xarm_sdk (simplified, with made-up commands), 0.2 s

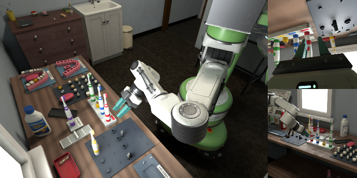R 634 -301 79, 65 -34 -68, 47 88 0, 37. Camera 1027 38 711, -61 -39 -68, -55 84 1
arm.set_servo_cartesian([634.5, -300.7, 79.1, 179.6, 47.4, 151.6])
arm.set_gripper_position(336)

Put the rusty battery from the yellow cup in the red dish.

arm.set_servo_cartesian([611.0, -346.3, 77.5, 179.7, 48.5, 154.7])
